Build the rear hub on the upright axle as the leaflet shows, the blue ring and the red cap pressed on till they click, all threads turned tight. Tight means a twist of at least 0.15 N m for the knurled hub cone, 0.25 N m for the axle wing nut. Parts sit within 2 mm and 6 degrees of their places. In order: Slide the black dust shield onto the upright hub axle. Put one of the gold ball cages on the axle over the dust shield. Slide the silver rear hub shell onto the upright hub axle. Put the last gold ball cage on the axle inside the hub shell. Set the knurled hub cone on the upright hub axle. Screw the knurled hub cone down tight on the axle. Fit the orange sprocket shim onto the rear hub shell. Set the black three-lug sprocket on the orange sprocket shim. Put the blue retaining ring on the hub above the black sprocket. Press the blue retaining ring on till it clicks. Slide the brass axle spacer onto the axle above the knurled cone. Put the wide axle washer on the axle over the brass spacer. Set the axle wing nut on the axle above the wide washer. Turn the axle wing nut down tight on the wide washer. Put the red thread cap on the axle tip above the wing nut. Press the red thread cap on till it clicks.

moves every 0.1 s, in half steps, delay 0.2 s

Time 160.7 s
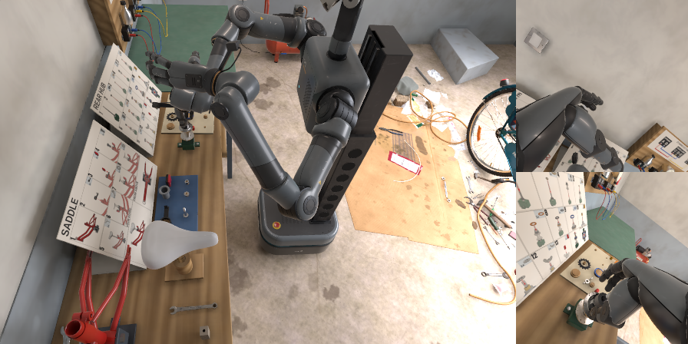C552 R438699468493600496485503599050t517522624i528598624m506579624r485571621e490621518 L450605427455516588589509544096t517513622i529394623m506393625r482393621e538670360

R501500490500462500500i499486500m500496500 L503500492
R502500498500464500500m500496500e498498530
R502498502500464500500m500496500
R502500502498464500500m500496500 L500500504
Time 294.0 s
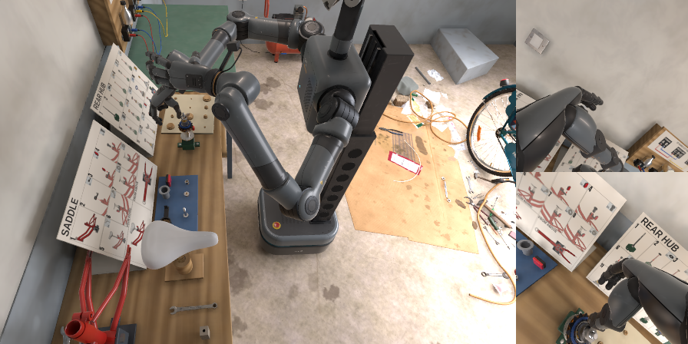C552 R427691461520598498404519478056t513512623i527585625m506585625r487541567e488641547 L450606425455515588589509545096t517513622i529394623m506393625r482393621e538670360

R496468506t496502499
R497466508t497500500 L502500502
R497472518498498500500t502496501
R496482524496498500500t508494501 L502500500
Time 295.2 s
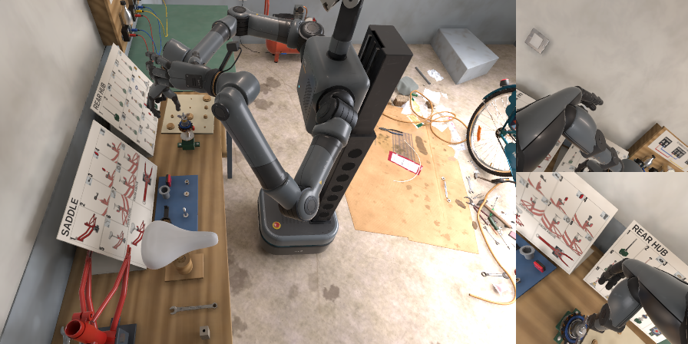C552 R426684464521598496405519477060t516509623i527585625m506585625r487541567e489638549 L450606425455515588589509545096t517513622i529394623m506393625r482393621e539670359

Rt500483500i501513501m500464470
Rt500482498i501513499m500468457 L500500500
Ri501510498m500483465
hold
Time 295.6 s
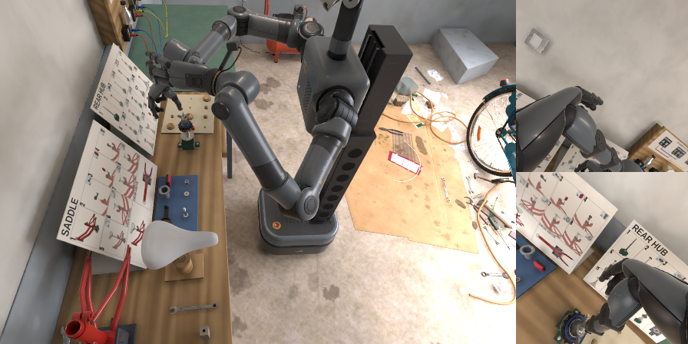C552 R426684464521598496405519477064t516495624i528598626m506554603r487541567e489638549 L450606425455515588589509545096t517513622i529394623m506393625r482393621e539670359

Rm500499493
Rt501499500
R500500504t500503501i499493501
R497498514t501508502i499487502
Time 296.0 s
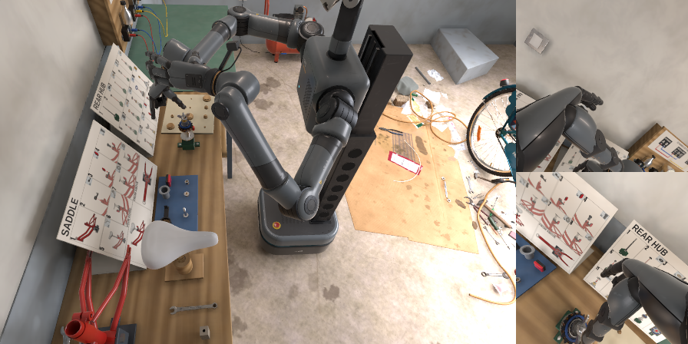C552 R426684464521598496405519477070t516487622i529605624m506544575r487541567e489638549 L450606425455515588589509545096t517513622i529394623m506393625r482393621e539670359

R496500524498502500500t500512502i498485501
R499512534492502499500t500511501i499488500
R505526542488500499500t500511500i499490500
R510538547484500497500t500509500i499489500
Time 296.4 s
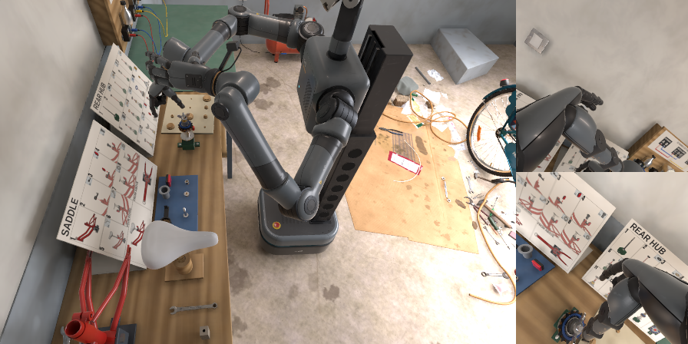C552 R426684467521598495405519477054t517497624i528591625m506544575r487541567e490639554 L450606425455515588589509545096t517513622i529394623m506393625r482393621e539670359

R516550547482502497500t500510500i499489500e527522562
R520562548480502496500t500510500i499489500
R522568548480502496500t500509500i499488500
R524570548478502496500t500508500i500494500
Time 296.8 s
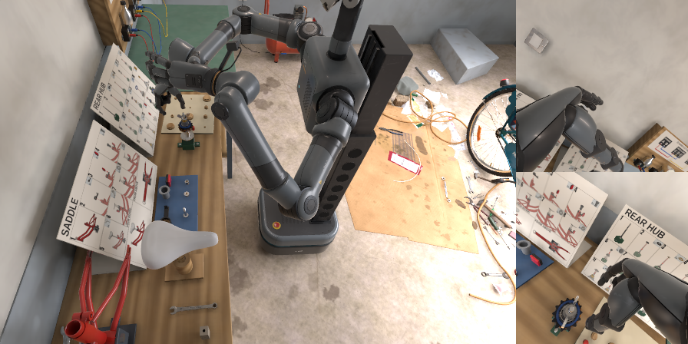C552 R428693477522596484405518476035t517509624i526578625m506544575r487541567e496645567 L450606426455515588589509545096t517513622i529394623m506393625r482393621e538670359

R525572546478502496500t500507500i500494500
R525568542480502496500t500509500i500496500
R523564538482502497500t500500499i500497499
R522556530484500499500t500509498i499489497m500500499r500500499
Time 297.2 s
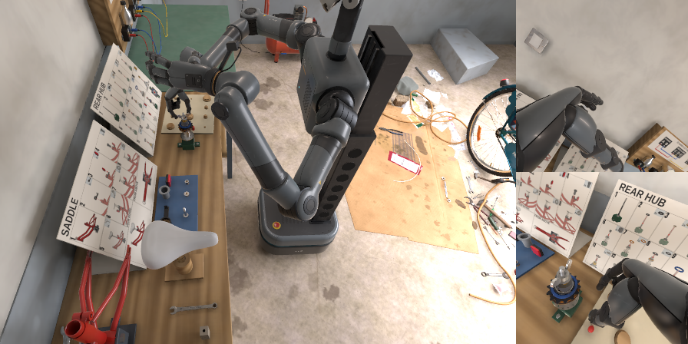C552 R433708486524592469405516474021t517519624i525568625m506544575r487541567e505652578 L450605426455515588589509545096t517513622i529394623m506393625r482393621e538670359

R518548525486500499500t500503500i500499500m500501500r500499500
R516538521488502497500t500504500i500502501m500500501
R515530515490502497500i500502501m500500501r500500501
R507516509t500502500i500502500
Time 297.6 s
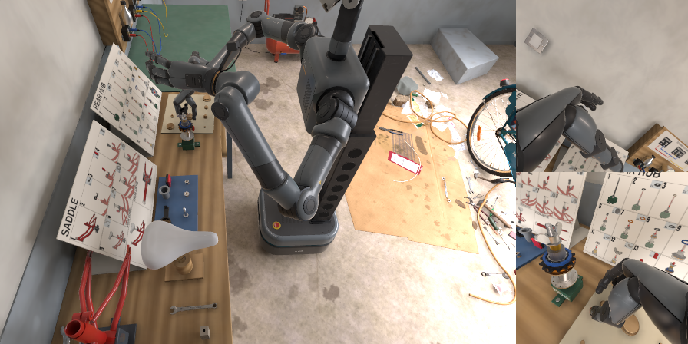C552 R438719492525587458405514473011t517525623i525562624m506544574r487540566e512657584 L450606426455515588589509545096t517513622i529394623m506393625r482393621e538670359

hold
Ri500502500
hold
R502502498
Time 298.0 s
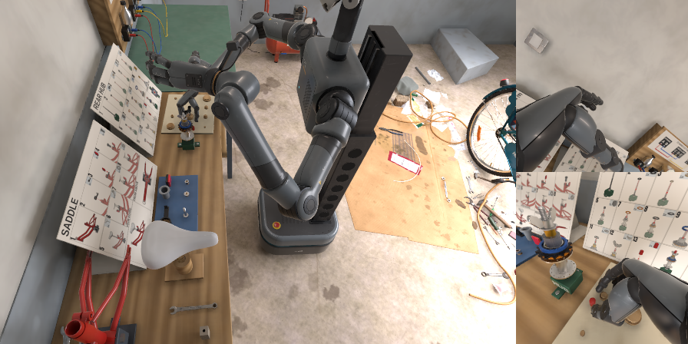C552 R439722494525586455405514473011t517527623i525565625m506544575r487540567e513658585 L450606425455515588589509545096t517513622i529394623m506393625r482393621e538670359

R502508494500498500500
R505514490
R505518490500498500500
R505520492
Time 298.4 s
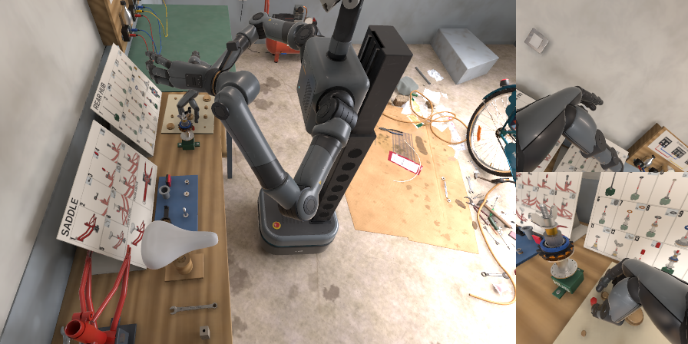C552 R439724492526586456405514473011t517527623i525566625m506544575r487540567e512659584 L450606426455515588589509545096t517513622i529394623m506393625r482393621e538670359

R505518492
R502514494e498502496
hold
R500502500
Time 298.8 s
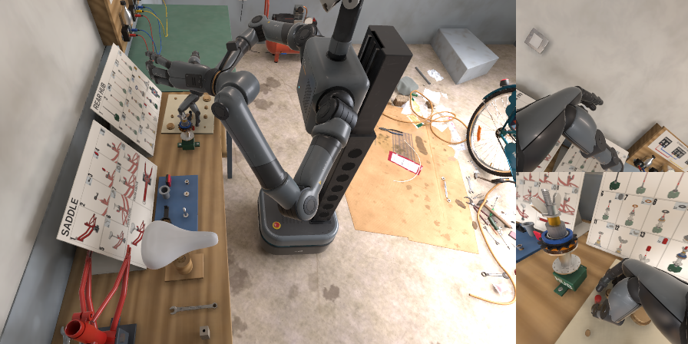C552 R440728491526586456405514472011t517527623i525566625m506544575r487540567e512661583 L450606426455515588589509545096t517513622i529394623m506393625r482393621e538670359

hold
hold
Rt500503500i500497500
Rt500505500i500496500
Ri500496500
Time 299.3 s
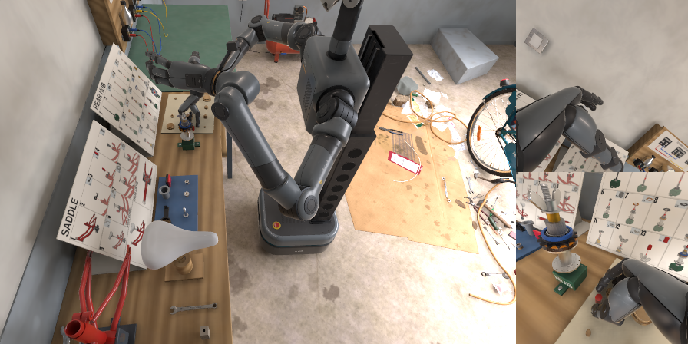C552 R440728491526586456405514472011t517527623i525565625m506544575r487540567e512661583 L450606426455515588589509545096t517513622i529394623m506393625r482393621e539670359

Rt500504500i500495500
Rt500504500i500495500
Ri500495500
Rt499500500i500499500
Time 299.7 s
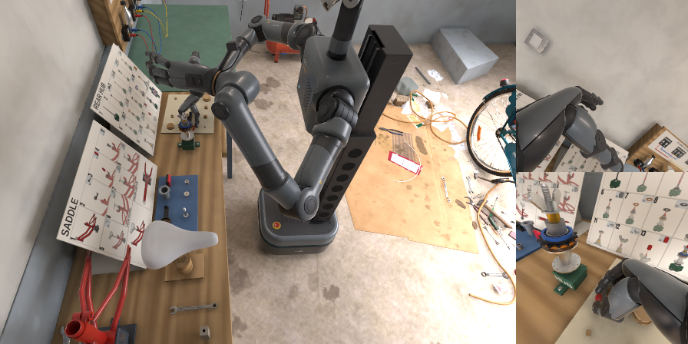C552 R440728491526586456405514472003t517533624i525560625m506544575r487540567e512661583 L450606426455515588589509545096t517513622i529394623m506393625r482393621e539670359

Rt500504498i499495498m500500499r500500499
Rt501509497i499491496m500500497r500500497
Rt502512497i499489496
Rt502511497m500500497r500500497
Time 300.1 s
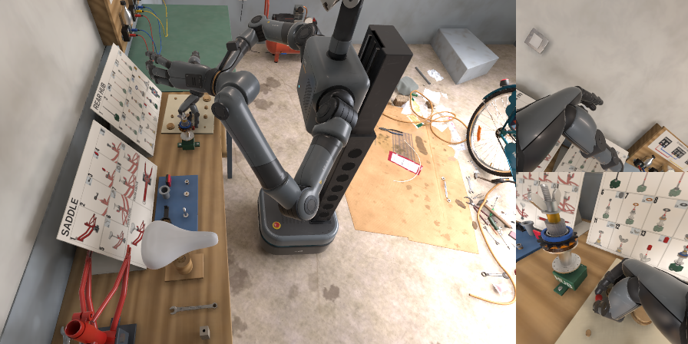C552 R440728491526586456405514472001t516533623i524558625m506544574r487540566e512661583 L450606425455515588589509545096t517513622i529394623m506393625r482393621e539670359

Rm500500497r500500497
Rm500500497r500500497
Rm500500497r500500497
hold
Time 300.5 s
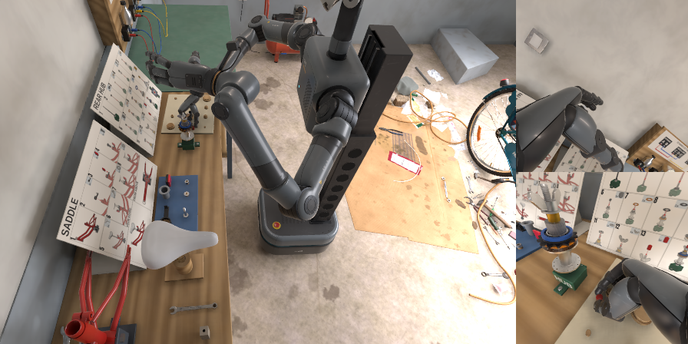C552 R440728491526586456405514472000t516535623i524558625m506544570r487540562e512661583 L450606425455515588589509545096t517513622i529394623m506393625r482393621e539670359

R500496500t503509497i499489496m500500497r500500497
R500482500500502500500
R500466500500508500500m500500497r500501498
R502456496500520500500
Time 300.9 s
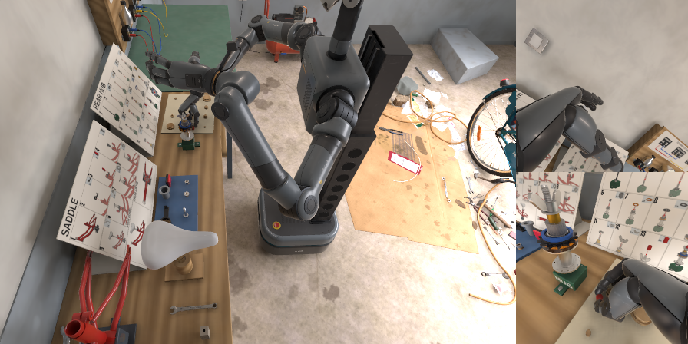C552 R440726491526586455405514473000t516535623i524558625m506544567r487540559e512660583 L450606426455515588589509545096t517513622i529394623m506393625r482393621e539670359

R505450492500530500500m500500497r500501499
R505448488500534500500
R503448486500534500500m500501499r500501499
R503448484500534502500
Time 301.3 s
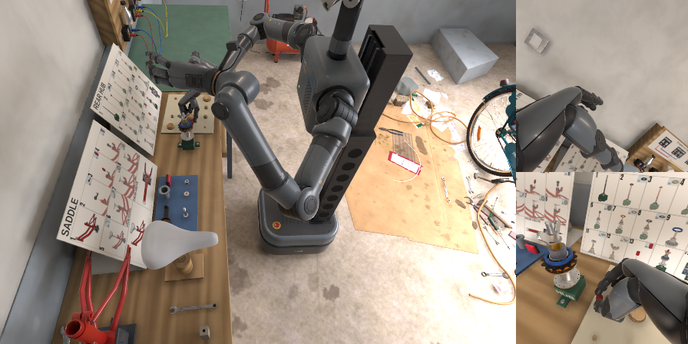C552 R441716489517586451401514491000t516535623i524558625m506544564r487542557e514659585 L450606426455515588589509545096t517513622i529394623m506393625r482393621e539670359

R503448482500536502500
R505448482500536500500e485498487
R506448480500534500500e479490484
R506448478500534500500e474496476
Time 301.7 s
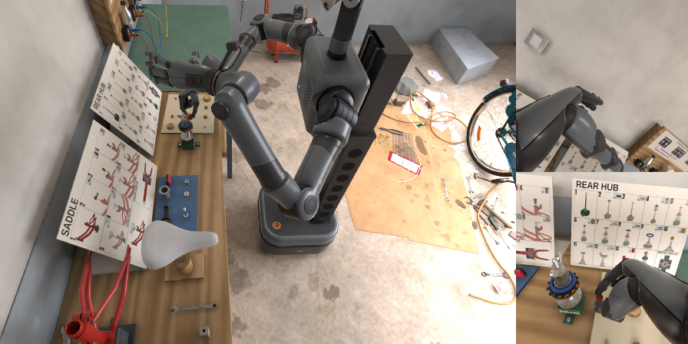C552 R441705486503586449403514518000t516535623i524558625m506545564r486542557e513660584 L450606426455515588589509545096t517513622i529394623m506393625r482393621e539670359

R504450478500534500500e470500470
R504450476500536500500t504510497
R504452476502536500500
R506450472502534500500
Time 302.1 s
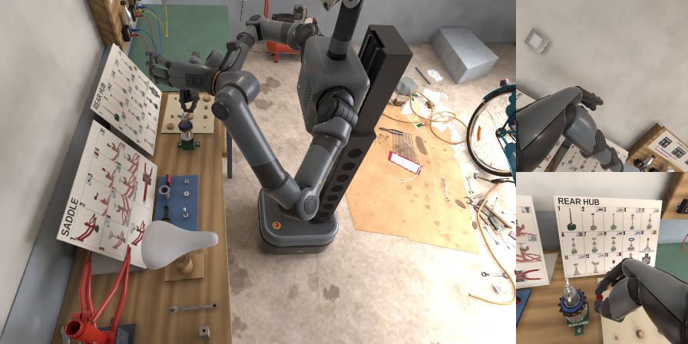C552 R441694482490586449410514542000t516535623i524558625m506545564r486542557e507659578 L450606426455515588589509545096t517513622i529394623m506393625r482393621e539670359

R506454470500534500500
R506460468500532500500
R504470470502526500500
R503484482502514500500
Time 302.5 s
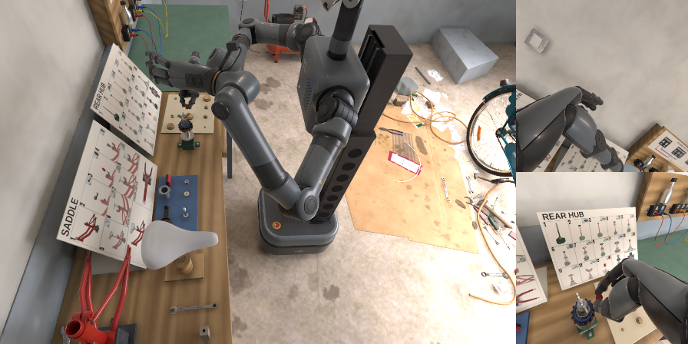C552 R442684476477586453424514563000t517534623i524558625m506545564r486542557e499659567 L450606425454515588589509545096t517513622i529394623m506393625r482393621e539670359

hold
hold
hold
hold
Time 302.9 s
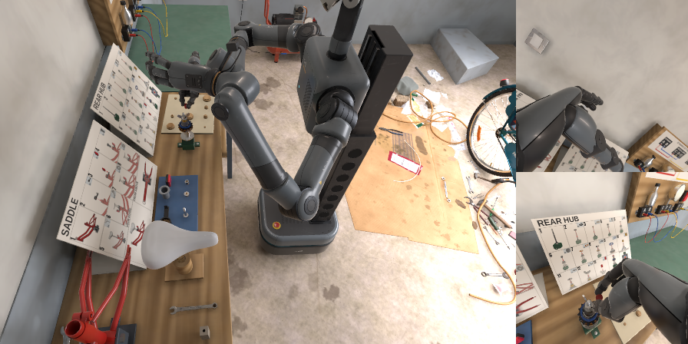C552 R443682473475586456428514568000t517534623i524558625m506545564r486542557e496658563 L450606425454515588589509545096t517513622i529394623m506393625r482393621e539670359

R495502488t504512497i499487495e495494492
R492504477t504517494i499483492
R492506475i499482492
R494506479t504518494i499481492
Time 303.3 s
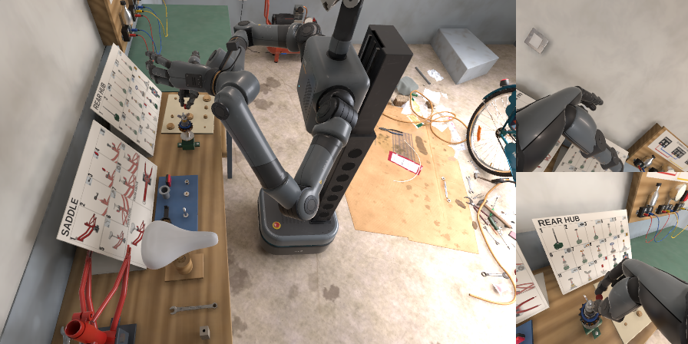C552 R442683471475586456428514568000t517535623i524557625m506545564r486542557e495658561 L450605426455515588589509545096t517513622i529394623m506393625r482393621e539670359

R497506486
R498506496
R500508500
R500508502
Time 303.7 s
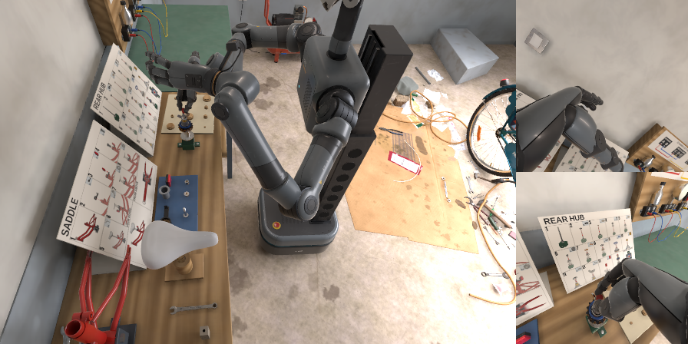C552 R441684468475586456428514568000t516535623i524557625m506545564r486542557e494658558 L450606425455515588589509545096t517513622i529394623m506393625r482393621e539670359

R500510500
R500512500
R500516500
R500522500
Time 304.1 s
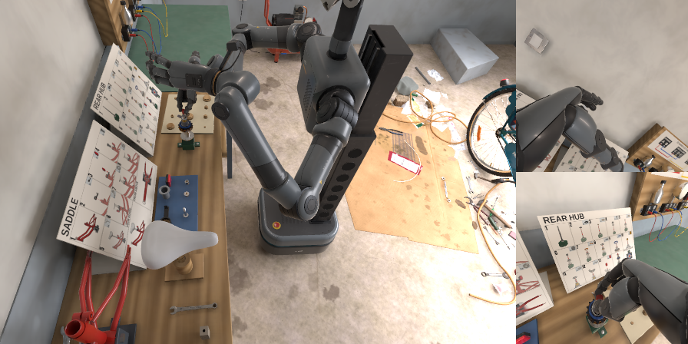C552 R441685468474586455428514568000t516535623i524557624m506545564r486542557e494659558 L451605425455515588589509545096t517513622i529394623m506393625r482393621e539670359

R500526500
R500528500
R498526502t506520493i499484493
Rt501513495i499489495
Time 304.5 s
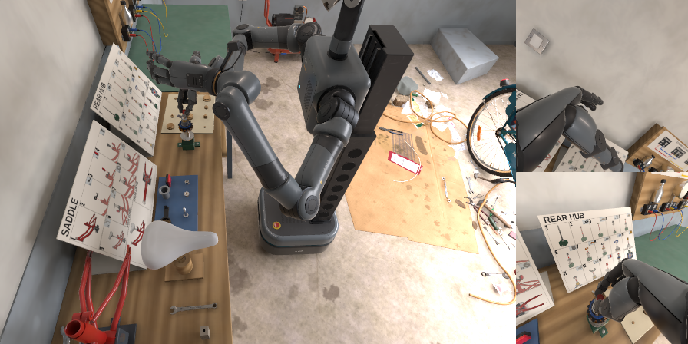C552 R440687468473585455428513568000t518541621i524550622m506545564r486542557e495660558 L451606425454515588589509545096t517513622i529394623m506393625r482393621e539670359

hold
hold
Rt502509497i499492497
R504510500t502504499i500497499m500500501r500500501
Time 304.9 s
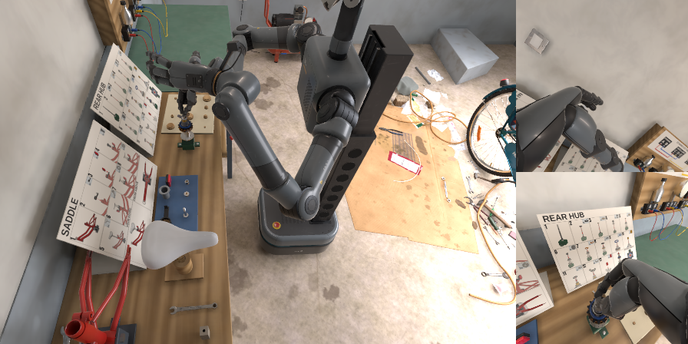C552 R440687468473585455428513568000t516541621i524549622m506545564r486542557e495660558 L451605425454515588589509545096t517513622i529394623m506393625r482393621e539670359

R504502500t502500500i500501500m500499503r500500502
R502496502t502502500i500499500m500499504r500499503
R502492502t501503499i500497499r500499503
Rt501505499i500496499
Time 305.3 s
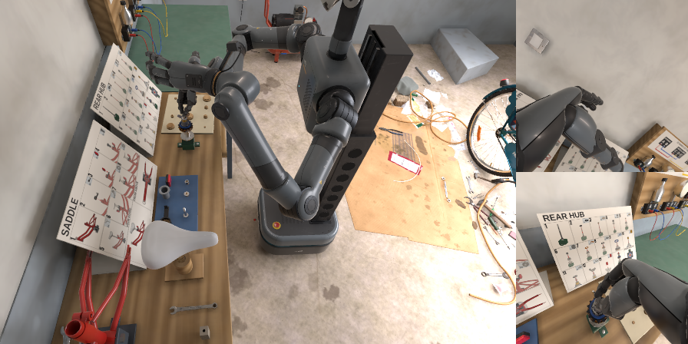C552 R441687468475586455428514568000t517540622i524551623m506544566r487542559e494660558 L450606425454515588589509545096t517513622i529394623m506393625r482393621e539670359

Rt500496502i500504502m500500503r500499503
R500498500t500500502i500500502m500500507r500499506
R500500500t500502501i500499501
Rt501503499
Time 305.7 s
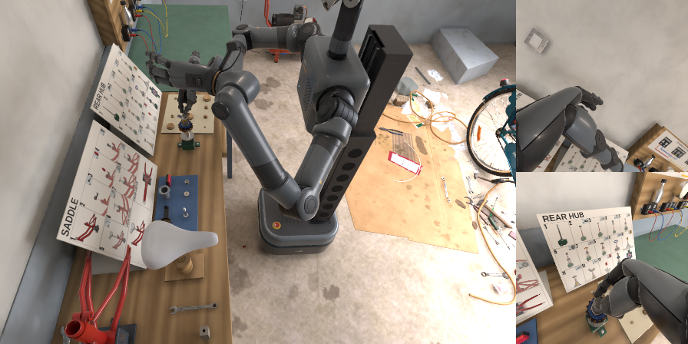C552 R441686468475586456428514568000t517538624i524554625m506544571r487540563e494660558 L450605426455515588589509545096t517513622i529394623m506393625r482393621e539670359

Rt501510497i499490496m500500499r500501500
Rt502516494i499483493m500500497r500500497
Rt501511497i499488496
R500496500t502507498i500493497r500500498
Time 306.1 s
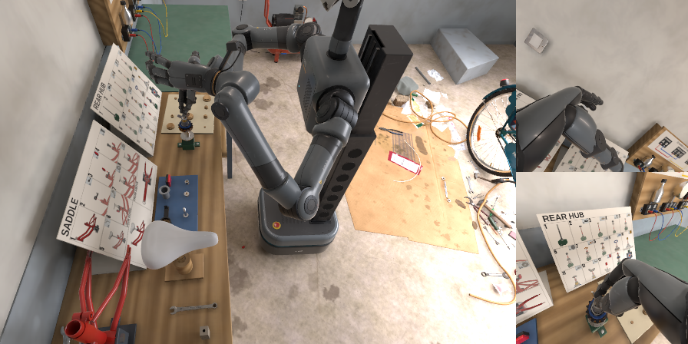C552 R441686468475586456428514568000t516542623i524550625m506544573r487541565e494660558 L450606426455515588589509545096t517513622i529394623m506393625r482393621e539670359

R500486500t501497500i500503500m500500501r500500501
R504470502t501486500i501517502m500500503r500500503
R513450507t501480500i502521501
R525440512i501516500m500500502r500500502
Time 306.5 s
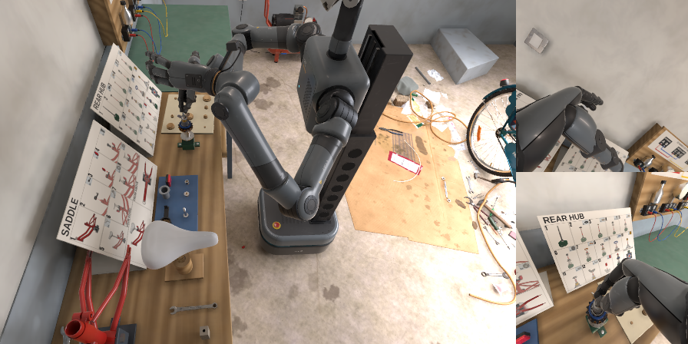C552 R441683468475586455428514568000t516538623i524555625m506544573r487540565e494659558 L450606425455515588589509545096t517513622i529394623m506393625r482393621e539670359

R535440517t500491500
R539448521e503478516
R539460521e504476520
R531474516e505476518
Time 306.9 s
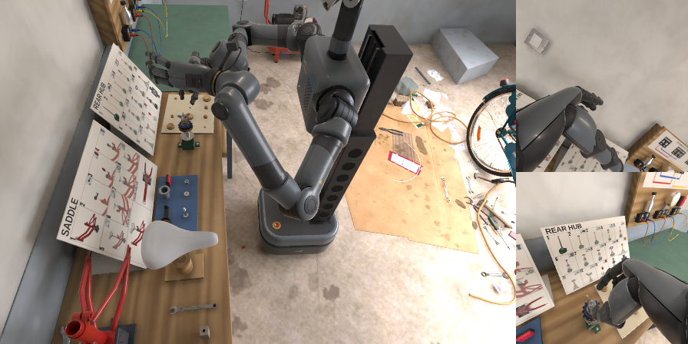C552 R448671472474586455428514568018t516522623i526570625m506544575r487540566e494655561 L450606425455515588589509545096t517513622i529394623m506393625r482393621e539670359

Re503484512
R504498502
hold
hold
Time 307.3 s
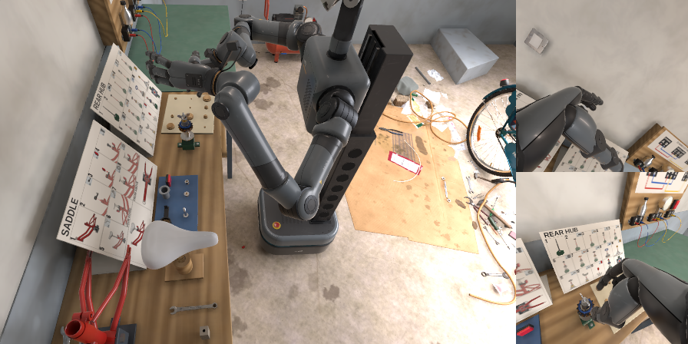C552 R452667474474586456428514568019t516522623i526570625m506544575r487540567e495651563 L450605426455515588589509545096t517513622i529394623m506393625r482393621e539670359

B498500502
B491500511
B480500525
R506496496 B467499539
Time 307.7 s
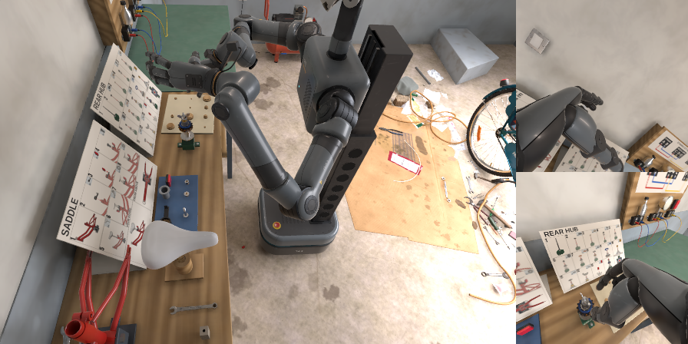C552 R453668473476586455427514567019t516522623i526570625m506544575r487540567e495651562 L451606424453516587589508546096t517513622i529394623m506393625r482393621e542670359

L515494493 B457498549
R510494497 B449498558
B443497565
R502500502 B440497570
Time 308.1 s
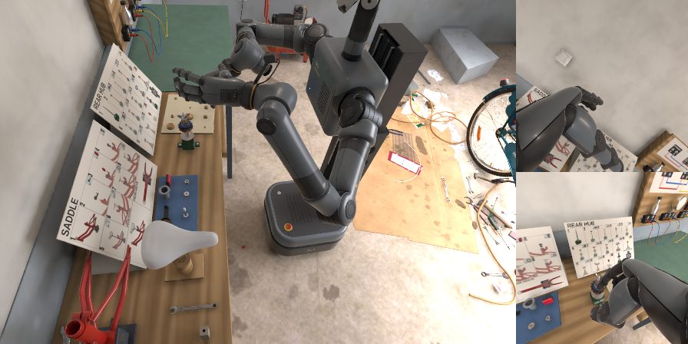C552 R473667455482586452418514555019t516522623i526570625m506544575r487540567e501651550 L479606406441515579581508558096t517513622i529394623m506393625r482393621e577670356

B439496574
R504498500 L504498500 B441496571
B445497566
B453498555
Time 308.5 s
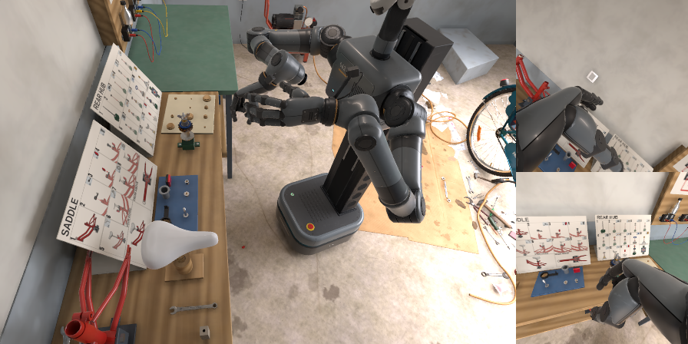C552 R506667435493586450408514536019t516522623i526570625m506544575r487540567e513651534 L523606390425515565566509574096t517513622i529394623m506393625r482393621e629670362

R492502503 L492502505 B462498545
B472499534
L517496509 B484500518
R515494511 L517494511
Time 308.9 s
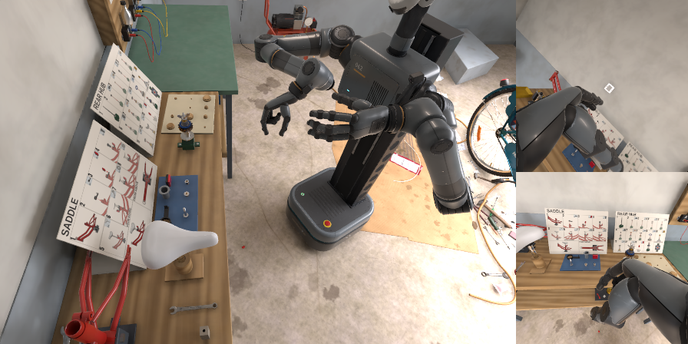C552 R528668426501586449404514523019t516522623i526570625m506544575r487540567e522651526 L550606383417516553555508583096t517513622i529394623m506393625r482393621e663670372

L496502506
R486510499
hold
hold
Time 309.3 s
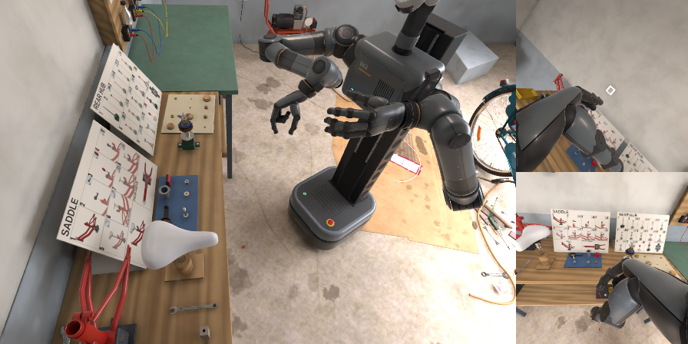C552 R530668428501586449404514523019t516522623i526570625m506544575r487540567e523651527 L552606385417516553555508583096t517513622i529394623m506393625r482393621e665670372

hold
hold
hold
hold
